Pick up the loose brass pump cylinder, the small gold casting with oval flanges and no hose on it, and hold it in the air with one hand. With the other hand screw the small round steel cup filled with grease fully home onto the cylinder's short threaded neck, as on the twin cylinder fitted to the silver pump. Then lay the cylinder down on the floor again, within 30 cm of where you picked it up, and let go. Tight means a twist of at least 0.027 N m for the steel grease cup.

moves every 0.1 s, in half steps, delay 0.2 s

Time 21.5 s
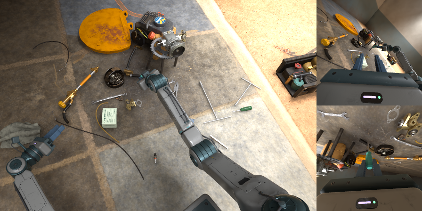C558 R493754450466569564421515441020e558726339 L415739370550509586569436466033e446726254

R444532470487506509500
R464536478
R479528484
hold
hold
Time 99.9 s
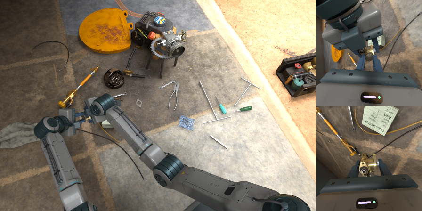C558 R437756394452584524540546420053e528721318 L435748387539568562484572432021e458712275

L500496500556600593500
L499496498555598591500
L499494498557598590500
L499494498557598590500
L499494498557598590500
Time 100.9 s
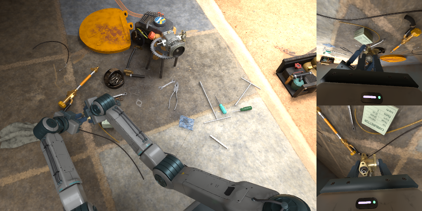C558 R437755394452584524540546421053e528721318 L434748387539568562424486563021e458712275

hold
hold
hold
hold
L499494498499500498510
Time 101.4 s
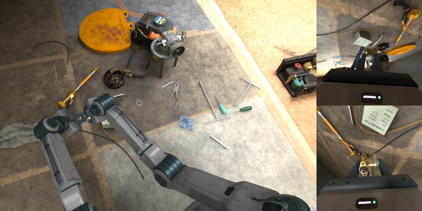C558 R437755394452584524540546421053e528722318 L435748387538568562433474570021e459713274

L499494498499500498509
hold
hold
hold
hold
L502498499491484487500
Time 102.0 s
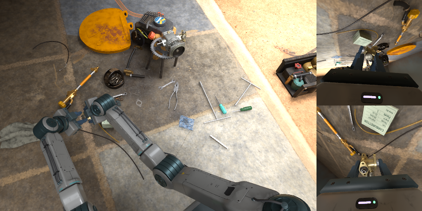C558 R437756394452584524540546421053e528722318 L434747387539568562433475570030e458712275

L502498499475456459500
L502498499461428435500
L502498499451412420500
L500496500447404412500
L500496500446402411500
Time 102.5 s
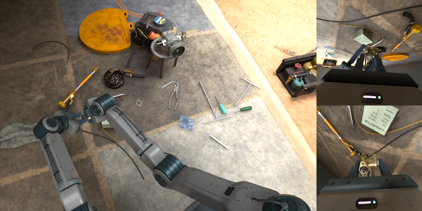C558 R437756394452584524540546421053e528721318 L434748387539568562412508547030e458713274

L500496500445402409500
L501496497443402410500
L501496497443402410500
L502496499443402410500
L502496499445402409500
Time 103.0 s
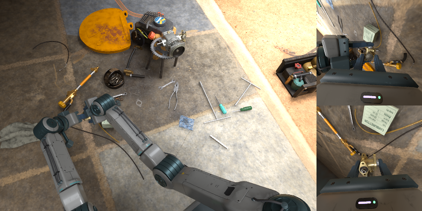C558 R437756394452584524540546421053e528721318 L434748387539568562430565472030e458713274

L500496500445402409500
L500496500446402411500
L500498500444402412500
L502496499444402412500
L502496499445402409500
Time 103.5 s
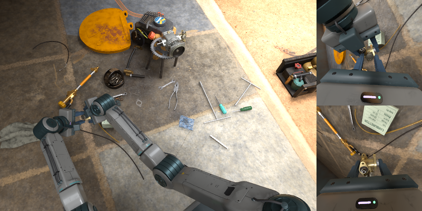C558 R437756394452584524540546421053e528721318 L434748387539568562512563424030e458713275

L502496499445402409500
L499498498445402409500
L499498498443402410500
L500496500444402412500
L502496499444402412500
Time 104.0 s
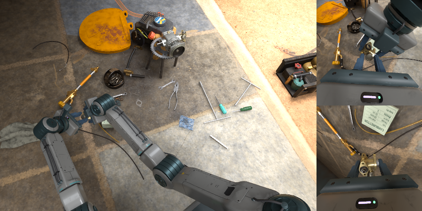C558 R437756394452584524540546421053e528721318 L434748387539568562583503445030e458712275

L502496499446402411500
L502496499453418425500
L500496500470446450500
L500496500
hold
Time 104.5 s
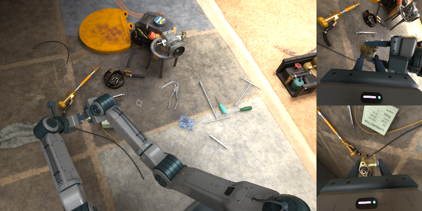C558 R437756394452584524540546421053e528721318 L435748387539568562583445508030e458712275

hold
hold
L500496500500500500487
hold
hold
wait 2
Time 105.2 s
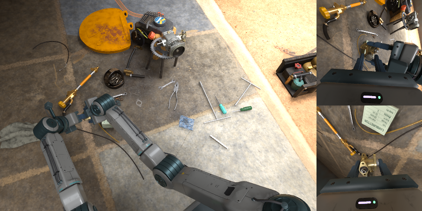C558 R437756394452584524540546421053e528721318 L434748387539568562581442513023e458712275

hold
L502496499503506505500
L502496499517530529500
L502496499534560554500
L502496499547582575500
L502498499552592586500
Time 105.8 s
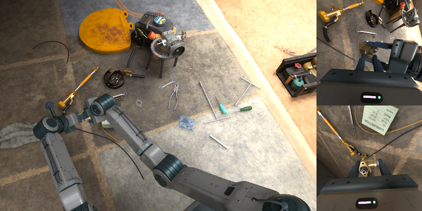C558 R437756394452584524540546421053e528721318 L435748387539568562588452497021e458712275

L499496498556596588500
L499496498557598590500
L500498500557598590500
L500496500557598590500
L500496500555598591500
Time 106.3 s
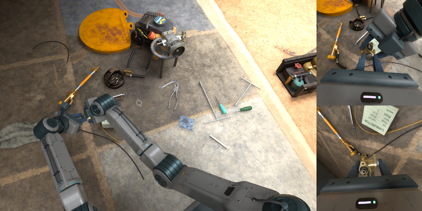C558 R437756394452584524540546421053e528721318 L435748387539568562573519434021e458713275

L500496500555598591500
L500496500557598590500
L500496500557598590500
L500496500557598590500
L500496500557598590500
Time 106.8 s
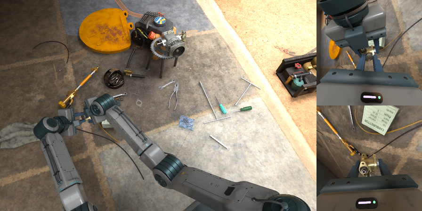C558 R437756394452584524540546421053e528721318 L435748387539568562492570429021e458712275

L500496500557598590500
L500496500557598590500
L500496500557598590500
L500496500557598590500
L500496500557598590500
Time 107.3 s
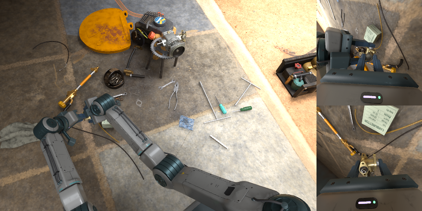C558 R437756394452584524540546421053e528721318 L435748387539568562419557489021e458712275

L500496500557598590500
L500494500557598590500
L502494499555592587500
L503494501539568563500
L503496501522538536500
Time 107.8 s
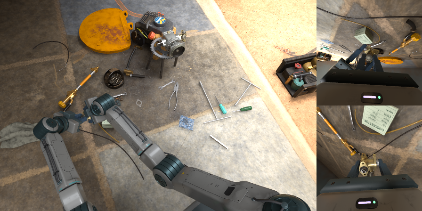C558 R437755394452584524540546420053e528721318 L434748387539568562420492559021e458712275

hold
hold
hold
hold
L502496499500500500510
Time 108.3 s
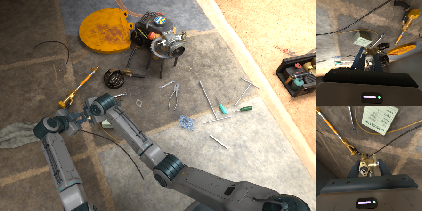C558 R437755394452584524540546421053e528721318 L435748387539568562433474570021e458712275

L502496499500500500508
hold
hold
hold
hold
L499496498492484484500
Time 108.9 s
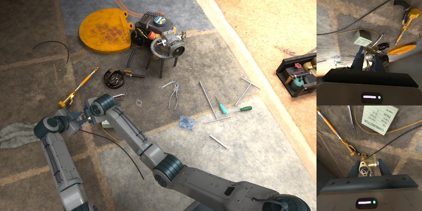C558 R437756394452584524540546421053e528722318 L435748387539568562433474570029e459712275

L499496498475454459500
L500496500460428433500
L500496500450412418500
L502496499447406412500
L499496498444402412500
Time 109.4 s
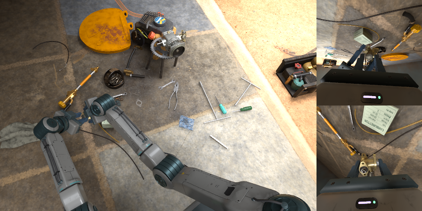C558 R437756394452584524540546421053e528721318 L435748387539568562412508547029e458712275

L502496499443402410500
L502498499443402410500
L502496499445402409500
L500496500446402411500
L500496500444402412500
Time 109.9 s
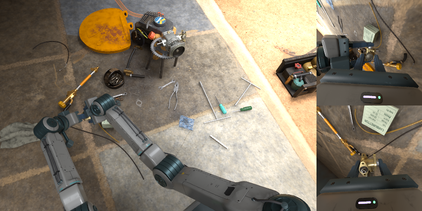C558 R437756394452584524540546421053e528721318 L435748387539568562430565472029e458712275

L500496500443402410500
L502496499443402410500
L501496497445402409500
L499498498446402411500
L499498498446402411500
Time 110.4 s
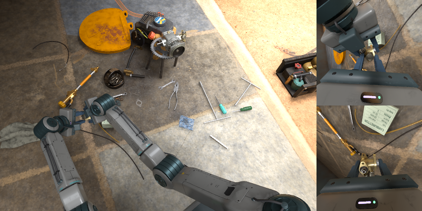C558 R437756394452584524540546421053e528721318 L435748387539568562512563423029e458712275

L500496500443402410500
L502496499443402410500
L502496499443402410500
L502496499444402412500
L500496500446402411500
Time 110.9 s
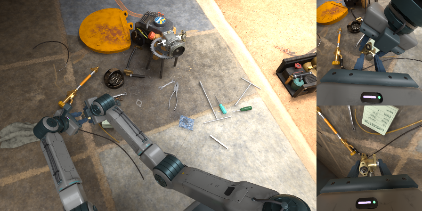C558 R437756394452584524540546421053e528721318 L435748387539568562583503445029e458712275

L500496500446402411500
L500496500453418425500
L499496498469446451500
L502496499
hold
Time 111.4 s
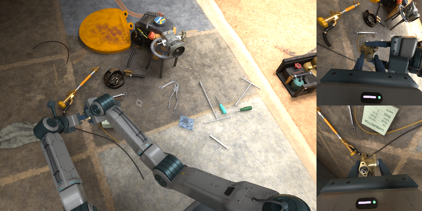C558 R437756394452584524540546421053e528721318 L435748387539568562583445508029e458712275

L502498499
hold
L499496498500500500487
hold
hold
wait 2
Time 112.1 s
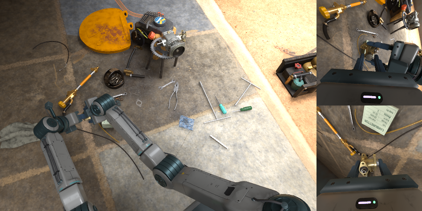C558 R437756394452584524540546421053e528721318 L435748387539568562581442513024e458712275

hold
L502496499504506504500
L502496499519532529500
L502496499535560556500
L502498499548584579500
L500498500555596587500
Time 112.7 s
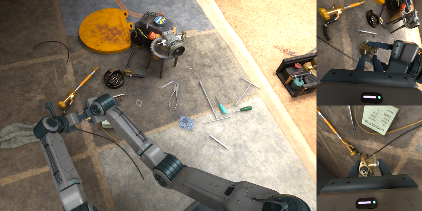C558 R437756394452584524540546421053e528721318 L435748387539568562586448503021e458712275

L500498500557600590500
L500496500557600592500
L500496500557600592500
L502496499557600592500
L502496499557602592500
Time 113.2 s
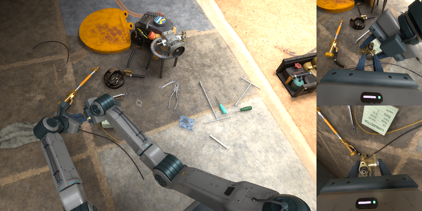C558 R437756394452584524540546421053e528721318 L435748387539568562577513437021e458712275

L502496499558602594500
L500496500558602594500
L500496500558600594500
L500496500557600592500
L500496500557600592500
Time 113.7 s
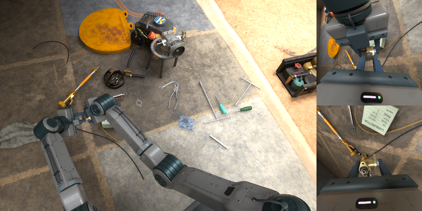C558 R437756394452584524540546421053e528721318 L435748387539568562496569428021e458713275

L500496500556600593500
L500496500557600595500
L500496500558602594500
L501496502557600592500
L501496502555594587500
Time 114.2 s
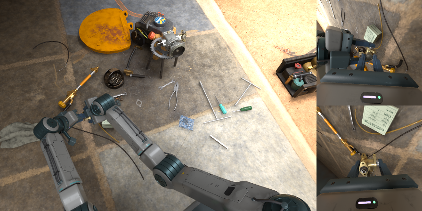C558 R437756394452584524540546421053e528721318 L435748387539568562419558487021e458712275

L500496500548586579500
L502496499543574568500
L502496499537564560500
L502498499532554551500
L500496500526544543500
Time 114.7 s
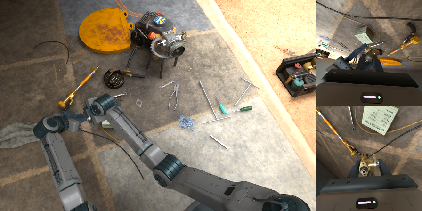C558 R437756394452584524540546421053e528722318 L435748387539568562415501552022e458712275

L500496500516530528500
hold
L499496498504508507500
hold
hold
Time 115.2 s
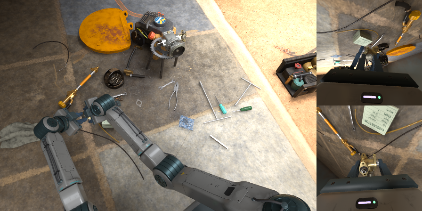C558 R437756394452584524540546421053e528722318 L435748387539568562432476569021e458712275

hold
L500498500500500500512
hold
hold
hold
L502496499
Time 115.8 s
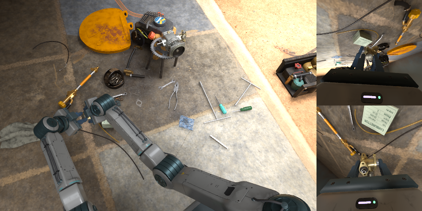C558 R437756394452584524540546421053e528721318 L435748387539568562433475570033e458712275

hold
L497488490
L488474477
L476458461
L466450446
R513500503499498498500 L457450437
R535508512498496492500 L452462432
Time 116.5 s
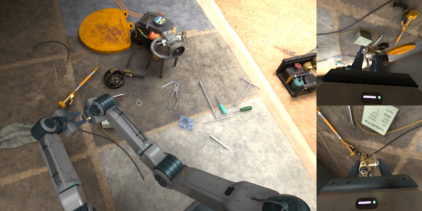C558 R437756394452584524540546421053e528721318 L432744384539568562433475570033e457715272

R564520521495492485500 L453472434
R593528529492490475500 L455480437
R613534533489486470500 L460484442
R624534534486486467500 L462486447
R630534531484484468500 L466490454
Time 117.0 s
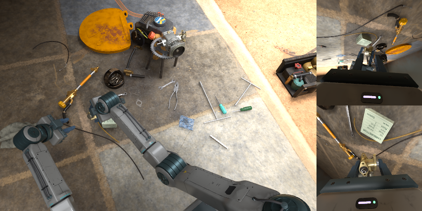C558 R447759397459589519548539421053e533723322 L423738371539568562433475570033e452721264

R631532528481486467500 L469490460
R626528524478486469500 L474490466
R620524520477486471500 L478492471
R612524518478488473500 L487494479
R603524513478490475500 L492496488
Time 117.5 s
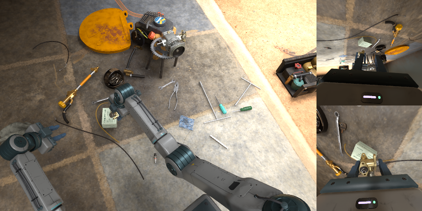C558 R473767403478598504562517424053e542723331 L416736362539568562433475570033e448723259

R588530510480492479500
R568540506483494484500 L498496496501500502500
R548550503488496490500
R528554502
R514552502
